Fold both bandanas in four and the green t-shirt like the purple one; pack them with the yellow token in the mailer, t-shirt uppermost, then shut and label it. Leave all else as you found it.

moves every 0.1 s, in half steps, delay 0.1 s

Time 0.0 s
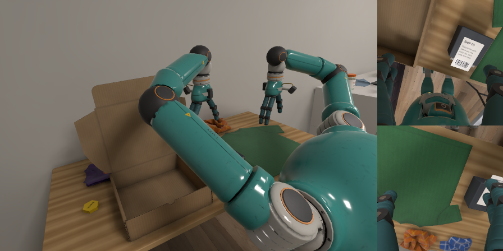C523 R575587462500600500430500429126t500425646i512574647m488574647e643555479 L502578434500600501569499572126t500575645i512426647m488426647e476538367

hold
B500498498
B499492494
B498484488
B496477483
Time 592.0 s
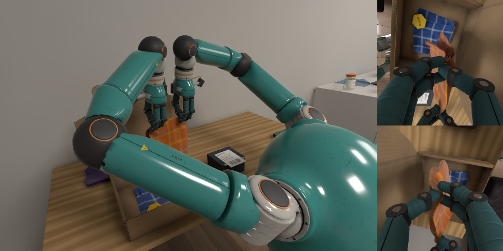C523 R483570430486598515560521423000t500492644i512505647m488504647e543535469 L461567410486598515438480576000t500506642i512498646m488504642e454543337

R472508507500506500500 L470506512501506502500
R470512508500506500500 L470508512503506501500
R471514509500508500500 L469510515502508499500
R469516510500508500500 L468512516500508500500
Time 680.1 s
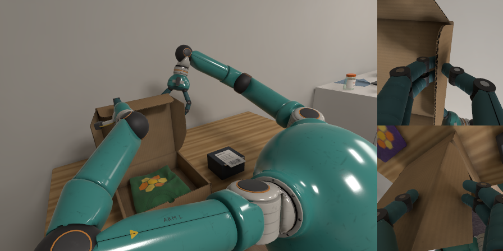C523 R474574461474590465597524490065t500459646i512541647m488540647e552559494 L431557422453511588495401510000t500509644i512495646m488495646e453566298

Li500512493m500511494
hold
L497508504500500500500
L496516505505500504500
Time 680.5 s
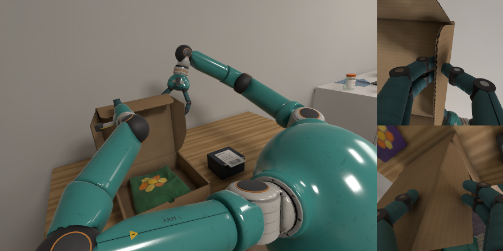C523 R474574461474590465597524490065t500459646i512541647m488540647e552559494 L431558422453510588495400508000t500509644i512495646m488494646e453566298

L495526507510502506500
L495528507513502507500e497514499
L496524509513500507500
L502520515510502506500e483538511
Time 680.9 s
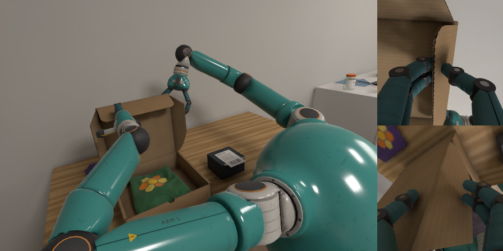C523 R474574461474590465597524490065t500459646i512541647m488540647e552559494 L430561423454500589501400500000t500509644i512494646m488494646e452568297

L503520514509502504500e477564517
L492518502508498502500e481578511
Re500502500 L490514499508498502500t500485493i500514493e487570510
L488512500e492550507
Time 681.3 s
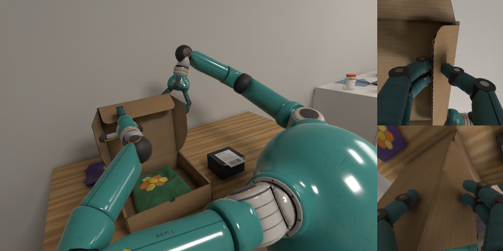C523 R474574461474590465597524489065t500459646i512541647m488540647e552559494 L431563425455491589505400493000t500509644i512494646m488494646e449579300

L491506496496498497500e498516501
L493502492489498492500e503486494
L495496491483498491500
L497490490478498489500
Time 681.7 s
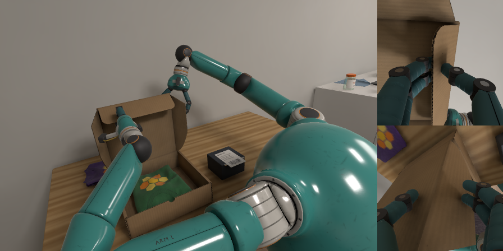C523 R474574461474590465597524490065t500459646i512541647m488540647e552559494 L431562424454495589503400495000t500509644i512494646m488494646e448584300

L496488493474498487500
L496484493474498487500
L496482493474498487500
L497478495473498485500
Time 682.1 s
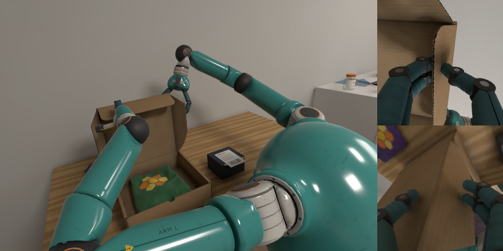C523 R474574461474590465597524490065t500459646i512541647m488540647e552559494 L431558422454513588494401512000t500509644i512494646m488494646e450574300

L496476497473500485500
L497476499472500486500t500486494i500515492m500512494
L497474502472500486500
L497474504474500487500
